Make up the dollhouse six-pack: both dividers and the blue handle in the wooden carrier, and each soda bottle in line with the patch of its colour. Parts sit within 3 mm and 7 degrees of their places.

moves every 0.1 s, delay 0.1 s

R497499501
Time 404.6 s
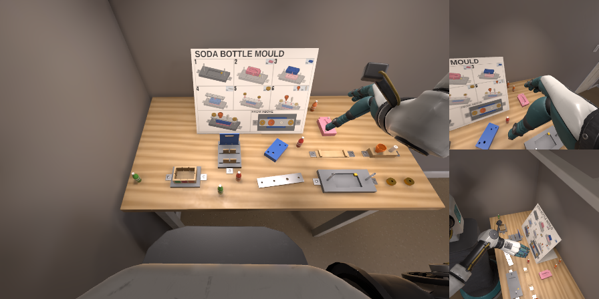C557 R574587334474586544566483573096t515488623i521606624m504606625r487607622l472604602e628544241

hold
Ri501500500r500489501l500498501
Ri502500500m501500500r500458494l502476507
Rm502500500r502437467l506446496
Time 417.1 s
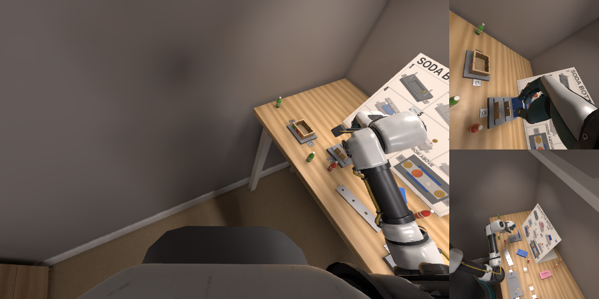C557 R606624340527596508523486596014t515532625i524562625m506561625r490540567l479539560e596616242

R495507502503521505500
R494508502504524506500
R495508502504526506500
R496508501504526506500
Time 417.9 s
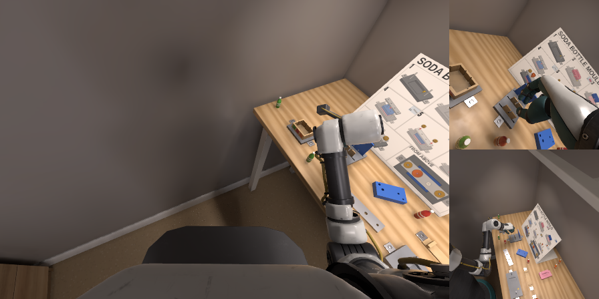C557 R603631341515599504579486560014t515532625i524562625m506561625r490540567l479539560e568627257

R502514499503519505500
R505515497502513503500
R507512497
R505508497
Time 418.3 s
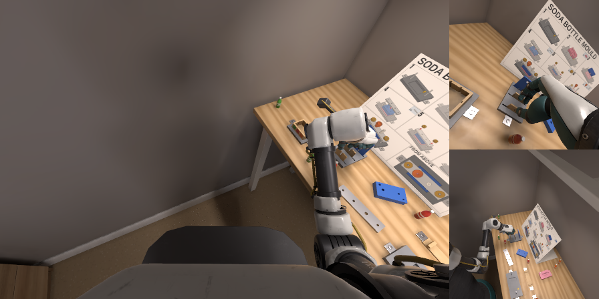C557 R604637341510599504591489539014t515532625i524562625m506561625r490540567l479539560e566627257

R503504498
hold
R499498500500500500500
hold
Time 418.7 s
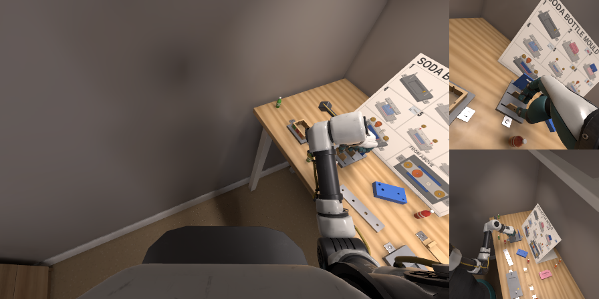C557 R605639340510599504591489539014t515532625i524562625m506561625r490540567l479539560e567627256

hold
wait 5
R500498500
hold
hold
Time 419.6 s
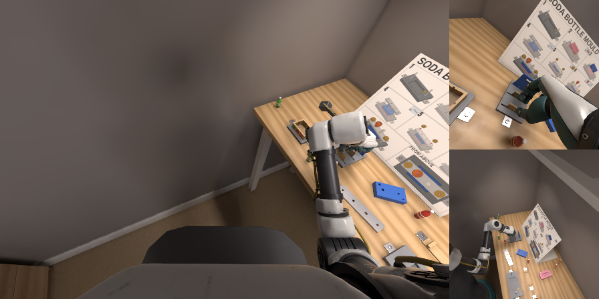C557 R605639341510599504592489539014t515532625i524562625m506561625r490540567l479539560e567627257

hold
R498506498
R498514498
R498516498
R499511499
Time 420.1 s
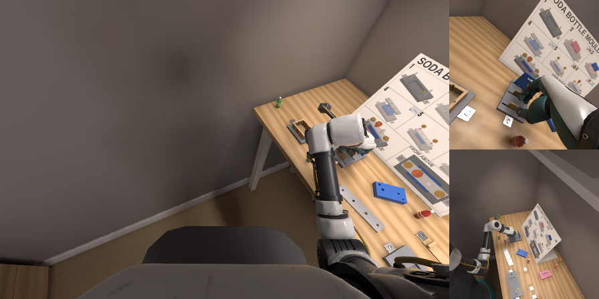C557 R605642340510599504592489539014t515532625i524562625m506561625r490540567l479539560e567628255

R499506499
hold
hold
Rt500507499i500496500m500495500
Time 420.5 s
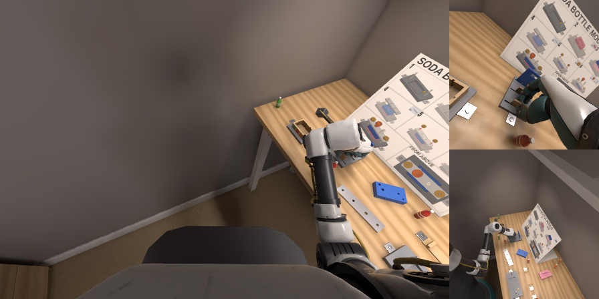C557 R605645340510599504592489539014t515532625i524562625m506561625r490540567l479539560e566628254

hold
Rt500506500i500496500m500495500
Rt500504500i500495500m500495500
Rt500504500m500495500
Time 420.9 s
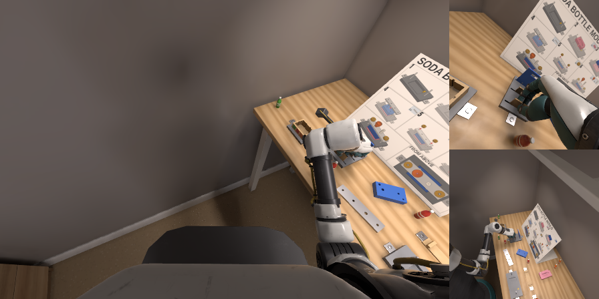C557 R605645340510599504592489539002t515539625i524556625m506555626r490540567l479539560e567628254

Rt500499500i500495500m500499500
Rt500504499i500499500m500498499r500500499
Rt501510497i499498499m500496498r500500498l500500498
Rt501516495i498496498m500494497r500500497
